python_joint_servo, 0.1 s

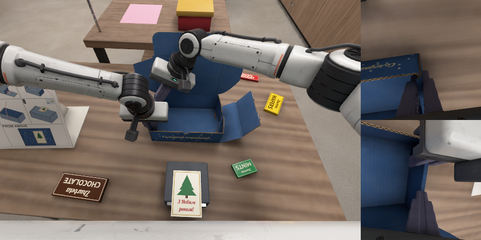R joints 80 9 -92 65 99 -59 54, 537 89 92, 2 47 -88, 3 88 47, 0. L joints 93 26 -118 105 68 -61 86, 471 100 37, 26 -1 -96, 3 100 0, 9. Torso joints 372. Base. Head 0 55. Camera 141 0 550, 58 0 -82, 0 -100 0
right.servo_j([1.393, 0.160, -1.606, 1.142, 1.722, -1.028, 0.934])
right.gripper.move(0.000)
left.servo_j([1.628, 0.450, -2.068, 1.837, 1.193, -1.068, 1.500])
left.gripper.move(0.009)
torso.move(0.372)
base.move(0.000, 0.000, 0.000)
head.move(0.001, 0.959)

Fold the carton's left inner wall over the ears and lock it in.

right.servo_j([1.424, 0.204, -1.596, 1.208, 1.719, -1.049, 0.969])
right.gripper.move(0.040)
left.servo_j([1.625, 0.448, -2.066, 1.825, 1.207, -1.065, 1.487])
left.gripper.move(0.000)
